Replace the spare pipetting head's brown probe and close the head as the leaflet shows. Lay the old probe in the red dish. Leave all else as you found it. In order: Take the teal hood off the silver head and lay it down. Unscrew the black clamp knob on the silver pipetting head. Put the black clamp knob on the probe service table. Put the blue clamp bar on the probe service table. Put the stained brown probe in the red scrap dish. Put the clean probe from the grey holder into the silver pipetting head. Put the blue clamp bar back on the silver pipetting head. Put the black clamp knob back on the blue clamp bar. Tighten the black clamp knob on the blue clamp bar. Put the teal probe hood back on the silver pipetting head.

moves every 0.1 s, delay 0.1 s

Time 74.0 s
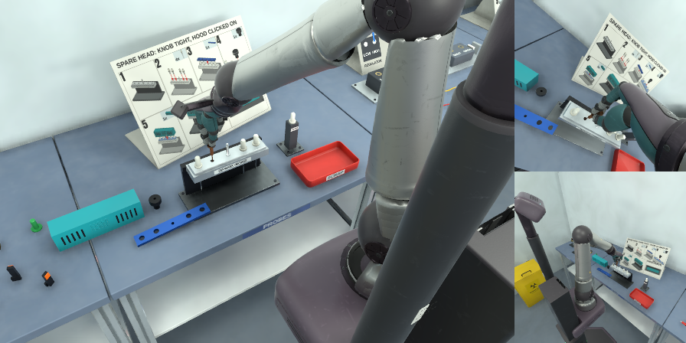C545 R475646425500600500449500586001t515538625i524550626m506558625r490541557l478541552e545542355

R506453500
R514457502t501512496r500501499
R529466506499500501500
R544478511498500503500
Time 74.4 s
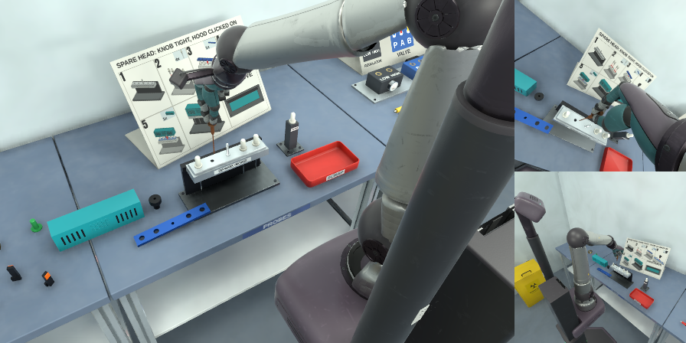C545 R479631426500600500449500586001t514538625i524550626m507558625r490542556l478542551e553540348

R557490518497500504500
R563498523497500506500
R566503526497500506500
R567505528497500507500
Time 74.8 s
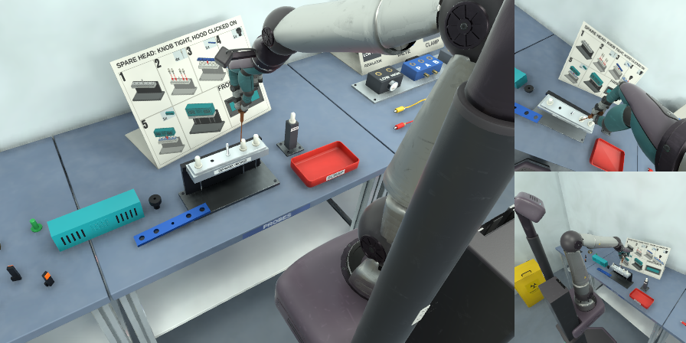C545 R499629433494600496450500586001t514538625i524550626m507558625r490542556l478542551e558540343

R567505528496499507500
R567506528496499507500
R565508527496499508500
R563515525495500509500
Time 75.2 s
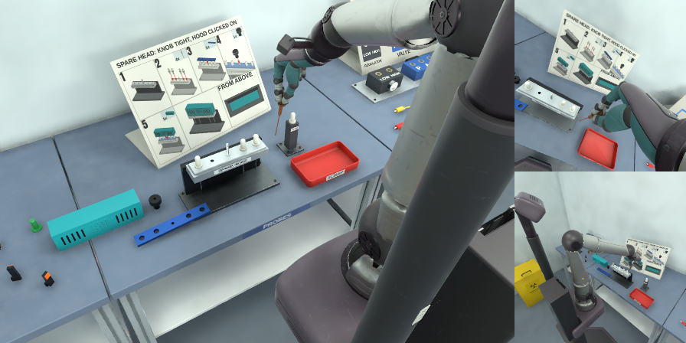C545 R522632442486599491449501586001t514538625i524550626m507558625r490542556l478542551e556540347

R558526522494500512500
R552538518492500514500
R546549515491500516500
R541555512491500516500
